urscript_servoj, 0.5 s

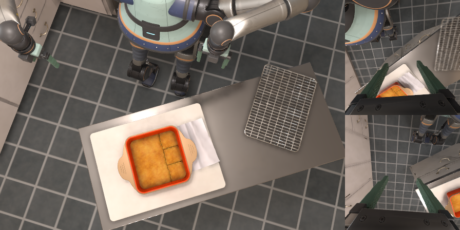R joints 144 58 -125 101 -62 98 -143, 394 -320 240, 0 0 -100, 0 100 0, 80. L joints 11 124 28 134 -39 91 -130, 228 262 249, 0 0 -100, 0 100 0, 80. Torso joints 370. Camera 632 234 1251, -17 -5 -98, -28 96 0
servoj([2.5209, 1.0113, -2.1824, 1.7640, -1.0781, 1.7142, -2.5036]) # right
rq_move(0) # right
servoj([0.1876, 2.1568, 0.4882, 2.3409, -0.6888, 1.5863, -2.2682]) # left
rq_move(0) # left
set_torso([0.370])

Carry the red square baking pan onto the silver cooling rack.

servoj([2.5233, 1.0067, -2.1756, 1.7541, -1.0730, 1.7247, -2.5063]) # right
servoj([0.1888, 2.1606, 0.4956, 2.3293, -0.6803, 1.5968, -2.2716]) # left
set_torso([0.350])
